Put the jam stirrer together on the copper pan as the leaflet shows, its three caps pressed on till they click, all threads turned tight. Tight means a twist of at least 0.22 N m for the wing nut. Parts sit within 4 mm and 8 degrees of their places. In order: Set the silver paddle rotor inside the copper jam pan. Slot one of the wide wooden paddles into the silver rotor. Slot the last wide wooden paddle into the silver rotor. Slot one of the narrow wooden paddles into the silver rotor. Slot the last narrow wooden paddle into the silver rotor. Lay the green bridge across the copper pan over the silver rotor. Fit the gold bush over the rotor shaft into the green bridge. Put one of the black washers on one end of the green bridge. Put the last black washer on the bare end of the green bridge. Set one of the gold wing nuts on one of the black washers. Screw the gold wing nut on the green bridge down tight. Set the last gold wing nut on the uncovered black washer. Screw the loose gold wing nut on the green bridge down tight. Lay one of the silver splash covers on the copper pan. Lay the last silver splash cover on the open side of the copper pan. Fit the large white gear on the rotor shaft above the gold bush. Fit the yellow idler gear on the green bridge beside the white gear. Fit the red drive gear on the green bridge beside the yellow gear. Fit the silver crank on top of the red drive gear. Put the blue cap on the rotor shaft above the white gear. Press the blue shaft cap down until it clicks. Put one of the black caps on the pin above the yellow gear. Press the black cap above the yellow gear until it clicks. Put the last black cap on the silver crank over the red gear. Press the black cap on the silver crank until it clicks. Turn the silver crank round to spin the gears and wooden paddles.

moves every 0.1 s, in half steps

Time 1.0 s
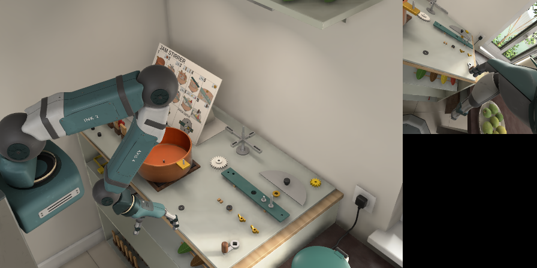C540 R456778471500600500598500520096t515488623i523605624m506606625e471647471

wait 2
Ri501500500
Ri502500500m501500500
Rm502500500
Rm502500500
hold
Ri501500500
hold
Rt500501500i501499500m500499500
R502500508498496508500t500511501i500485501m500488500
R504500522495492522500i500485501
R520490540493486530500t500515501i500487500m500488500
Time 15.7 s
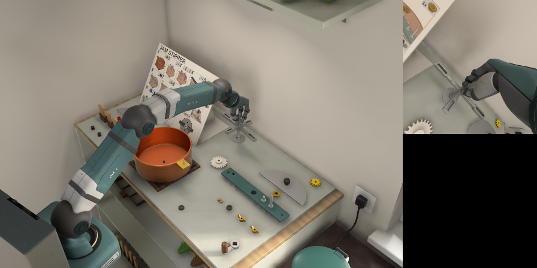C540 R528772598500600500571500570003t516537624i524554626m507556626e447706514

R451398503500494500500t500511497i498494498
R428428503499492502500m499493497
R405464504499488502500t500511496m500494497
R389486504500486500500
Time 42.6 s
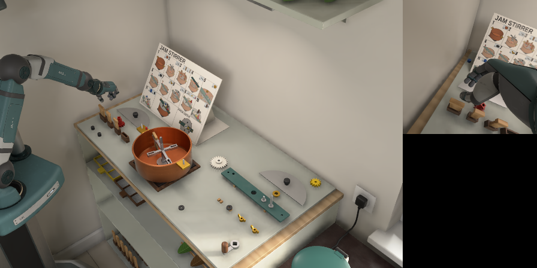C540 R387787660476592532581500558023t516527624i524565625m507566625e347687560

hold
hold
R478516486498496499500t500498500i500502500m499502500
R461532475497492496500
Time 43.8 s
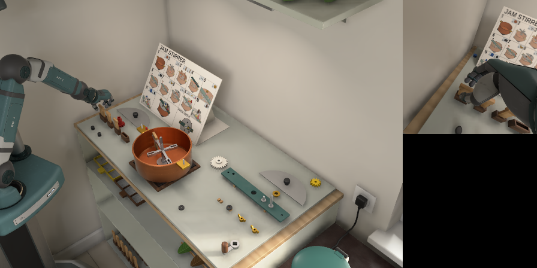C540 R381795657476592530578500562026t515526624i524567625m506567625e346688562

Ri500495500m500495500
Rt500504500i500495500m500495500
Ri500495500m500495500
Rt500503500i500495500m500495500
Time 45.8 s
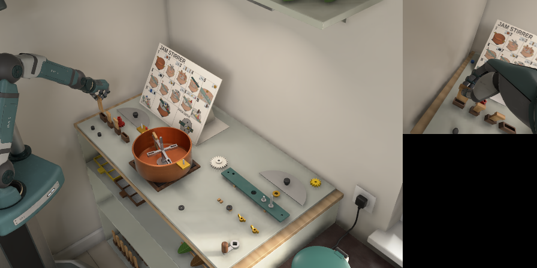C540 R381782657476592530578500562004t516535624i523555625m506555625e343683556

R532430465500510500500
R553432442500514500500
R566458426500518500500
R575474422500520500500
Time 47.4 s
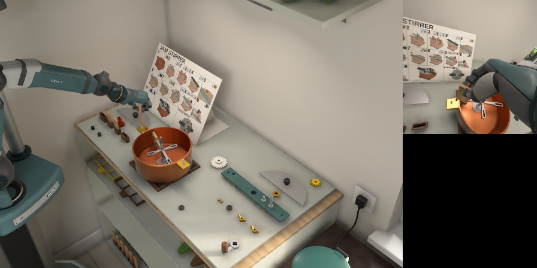C540 R437758598497592539599498510004t516535624i523555625m506555625e343674528

R579488415500522500500
R579488415501522498500
R577492414501522498500
R574514417498520499500
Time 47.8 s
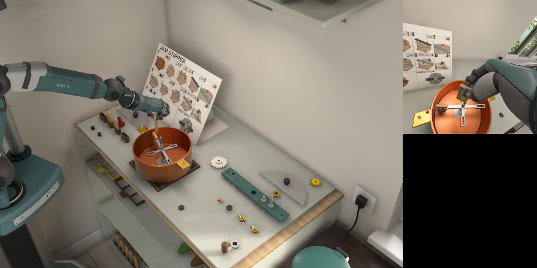C540 R452755582504592540600498495004t516535624i523555625m506555625e347675526

R572536420498518499500
R570552424499518497500
R563556429501516498500
R537558452500510500500
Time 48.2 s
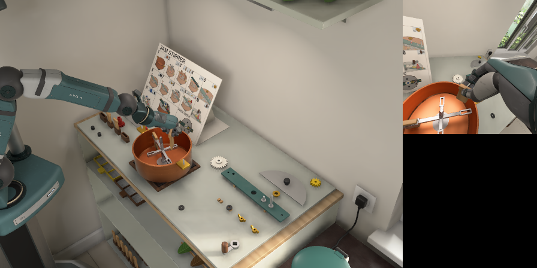C540 R465763569508592539599498484004t516535624i523555625m506555625e357678526

R510558476
R489550487
R475538487501502498500
R463520480
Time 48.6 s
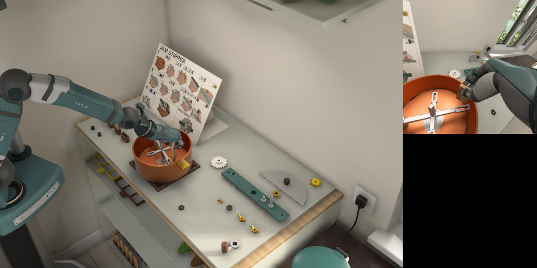C540 R466775564510592538598498480004t516535624i523555625m506555625e361680526

R453508477
R449500482
R450500487
R460500495
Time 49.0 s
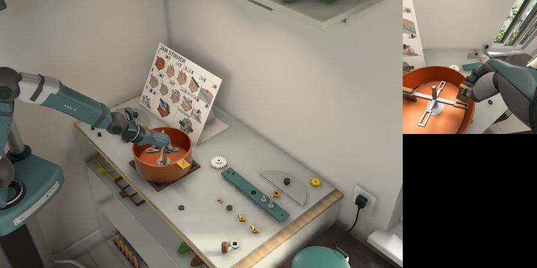C540 R456776560511592539598497480004t516535624i523555625m506555625e354677524

R471496498499498502500
R484484501
R495474502
R496468503
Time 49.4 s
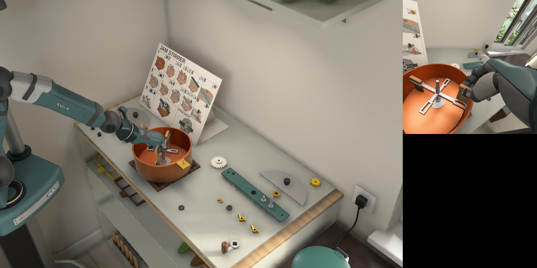C540 R452773560510592538598498480004t516535624i523555625m506555625e349675523

R496472503
R496482503
hold
hold
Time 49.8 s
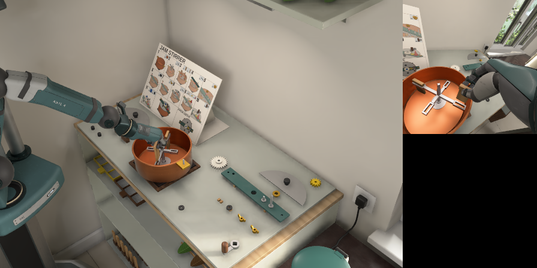C540 R451769560509592538598498481004t516535624i523555625m506555625e347674522

hold
R492510498t501518494m500492496
R487520495
R488524496
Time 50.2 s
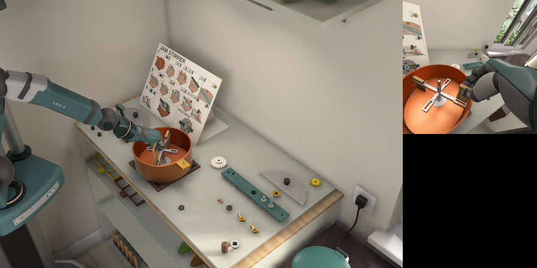C540 R450771560510592538598498481004t515535624i523555625m506555625e347674522

R494518499
R498516499
R500514500
hold
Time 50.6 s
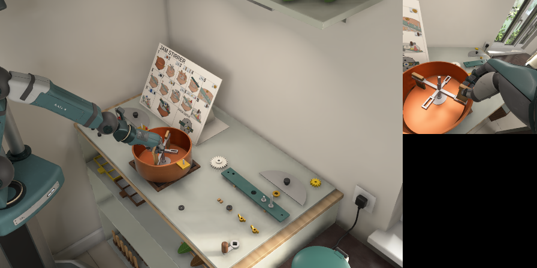C540 R449775560509592538598498481004t515535624i523555625m506555625e348675523

R500502500
hold
hold
R500536500
R500570500
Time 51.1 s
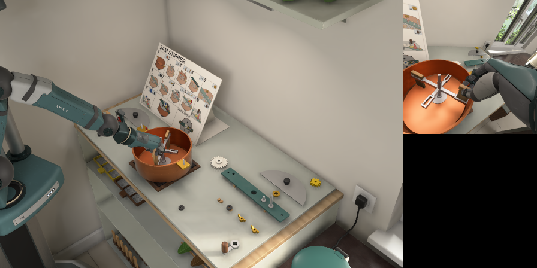C540 R449777560510592538598498481004t515535624i523555625m506555625e350675523

R500578500
R500556500
R498530499
hold
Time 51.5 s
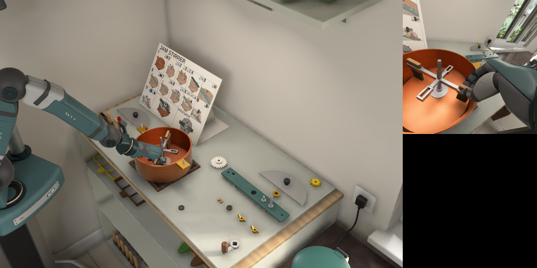C540 R449789560510592538598498481004t515535624i523555625m506555625e358678525

hold
hold
Rt501514495i499492497m500494497
Rt500505499i500497499m500498499
Rt500499500i500501500m500501500
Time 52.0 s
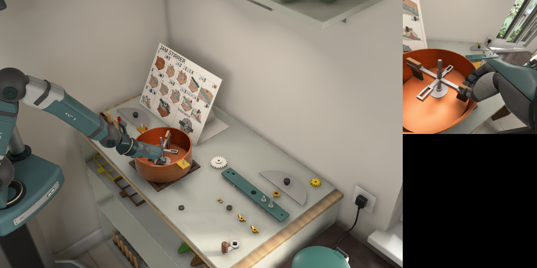C540 R449789560510592538598498481005t515535624i524555626m507556625e358678525

Rt500497500i500503500m500503500
Rt500495500i500505500m500505500
Rt500492500i500511500m500510500
Rt500495500i500509500m500508500
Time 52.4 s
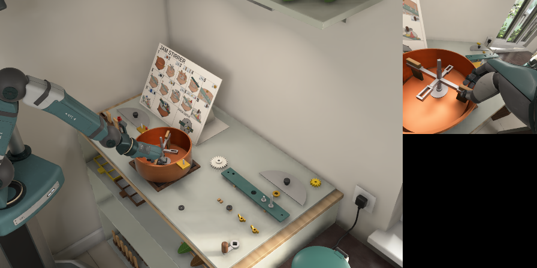C540 R449789560509592538598498481013t515531624i524559626m507559625e358678525

Rt500498500i500506500
Ri500501500
hold
R498496504
R488472518500494500500
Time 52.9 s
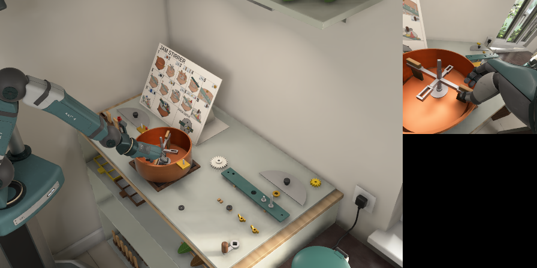C540 R449789560509592539598498481023t515528624i524566626m507566625e358678525

R474452541497486501500
R457456563495478502500
R447476583493472501500
R444490593493470501500
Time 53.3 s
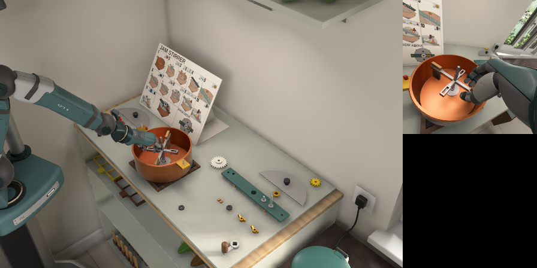C540 R442782571504593536600498494023t515528624i524566626m507566625e350676526

R442492596493468501500
R439492597493468501500
R438492596494468499500
R439492597496468500500
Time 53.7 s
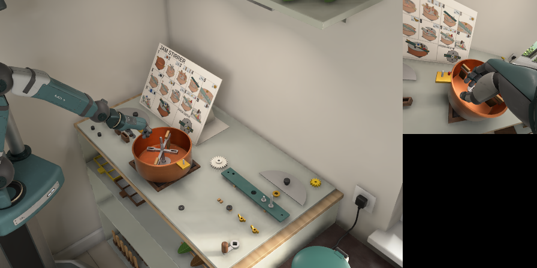C540 R430780589497595531599498517023t515528624i524566626m507566625e347675529

R439494597496470500500
R439502599494468499500
R437510598494468499500
R438518596494470499500
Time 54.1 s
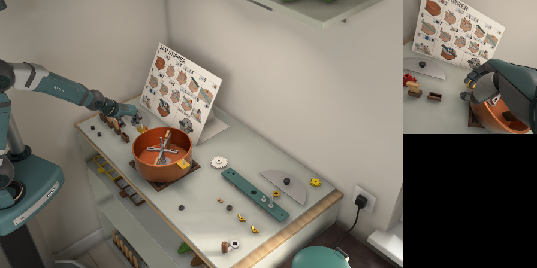C540 R418780608491596525592499538023t515528624i524566626m507566625e346676535

R439524594494470499500
R439528594494470499500
R442528587496474500500
R461518556498484499500
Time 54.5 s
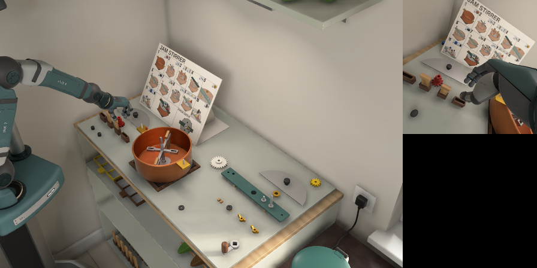C540 R406786626487598518583500556023t515528624i524566626m507566625e348679544

R481506524
hold
hold
R499500502500500500500
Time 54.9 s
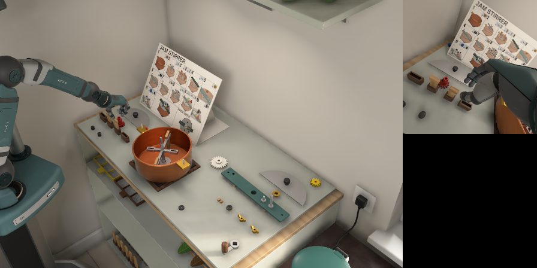C540 R404786629487598518581500559023t515528624i524566626m507566625e348680546

R500500500
R492510507500498500500t500498500i500502500m500502500
R478528525502496501500
R475540530502496501500
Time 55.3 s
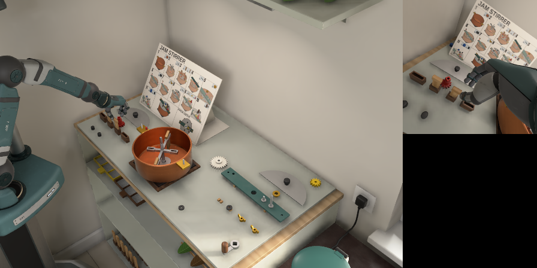C540 R402789631487597518580500560025t515527624i524567626m507567625e348681548

R485544519502498501500
R493534505
R498518499
hold
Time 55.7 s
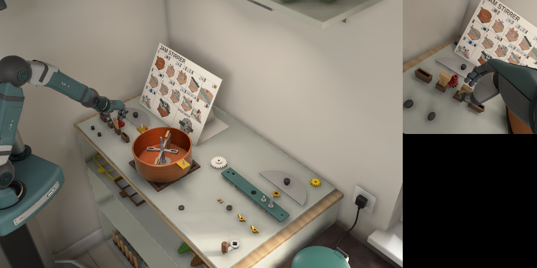C540 R400795633486597519580500561027t515526624i524568626m507568625e350683552

hold
hold
Rt500506500i500494500m500495500
hold
Ri500494500m500495500
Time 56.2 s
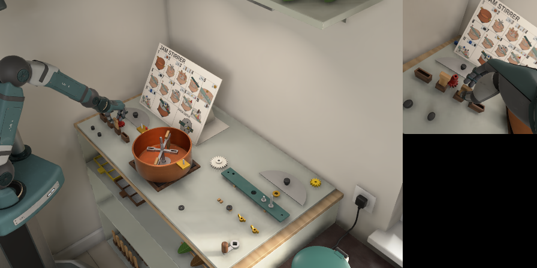C540 R400796633486597519580500561018t515530624i524563626m507564625e350683552

Rt500505500i500494500m500495500
Rt500504500i500494500m500495500
Rt500504500i500494500m500495500
Rt500504500i500493500m500494500
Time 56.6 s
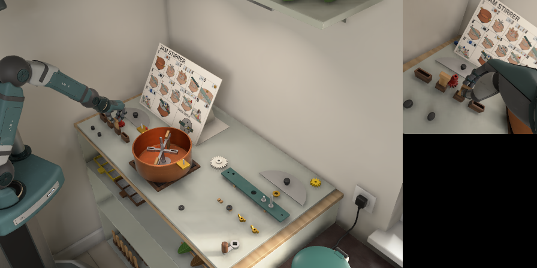C540 R400795633486597519580500561008t515534625i524557626m507559626e350683552

Rt500501500i500493500m500495500
Rt500502499i499497499m500499499
Rt501510497i498496498m499497498
Rt502518494i497493496m499495497
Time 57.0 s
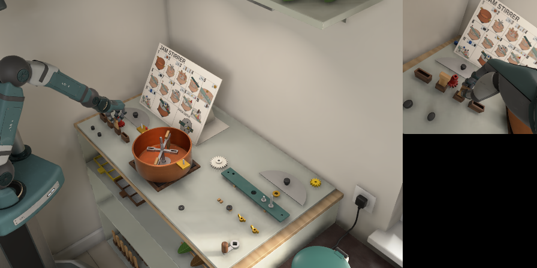C540 R400795633486597519580500560006t515533625i524553626m506556625e350683552

Rt502523492i498492496m499492496
R498486499i498491495
R500462500t503522492i498488495m499490496
R500442500t502521492
